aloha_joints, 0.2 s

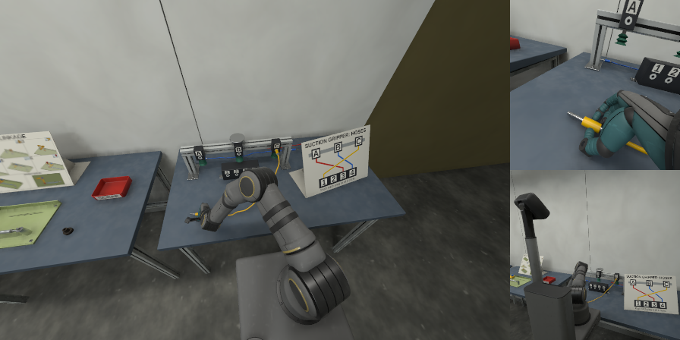R joints -18 68 30 99 34 -43 3, 451 365 -2, 10 54 -84, 98 -19 0, 9, tips 14 21 90, 15 49 92, 5 37 62. Torso joints 593. Base. Head -9 49. Camera 17 148 783, 65 -10 -75, -15 -99 0
[-0.321, 1.189, 0.531, 1.731, 0.595, -0.743, 0.046, 0.11, 0.014, 0.021, 0.090, 0.015, 0.049, 0.092, 0.005, 0.037, 0.062, 0.593, 0.000, 0.000, 0.000, -0.150, 0.850]

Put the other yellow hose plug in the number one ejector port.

[-0.321, 1.188, 0.532, 1.733, 0.595, -0.743, 0.047, 0.09, 0.014, 0.021, 0.090, 0.016, 0.044, 0.092, 0.005, 0.037, 0.062, 0.593, 0.000, 0.000, 0.000, -0.150, 0.850]
